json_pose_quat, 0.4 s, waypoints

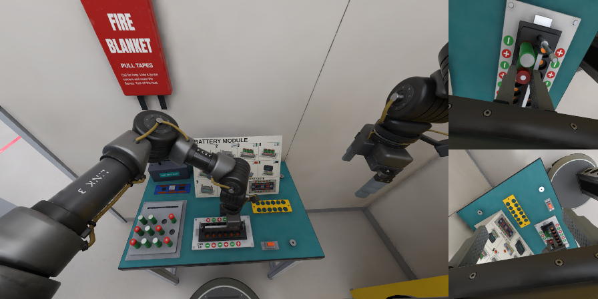R 373 -354 375, 0 0 -100, -96 28 0, 110. L 382 -39 66, 0 0 -100, -100 -2 0, 21. Base. Head -2 45. Camera 131 -3 715, 71 -2 -70, -3 -100 0
{"right": {"position": [0.373, -0.354, 0.375], "rotation": [0.001, -0.602, 0.798, 0.002], "gripper": 0.110}, "left": {"position": [0.382, -0.039, 0.066], "rotation": [0.001, -0.713, 0.702, 0.000], "gripper": 0.021}, "base": [0.000, 0.000, 0.000], "head": [-0.030, 0.781]}

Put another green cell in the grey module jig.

{"right": {"position": [0.374, -0.355, 0.375]}, "left": {"position": [0.383, -0.040, 0.070], "gripper": 0.035}}
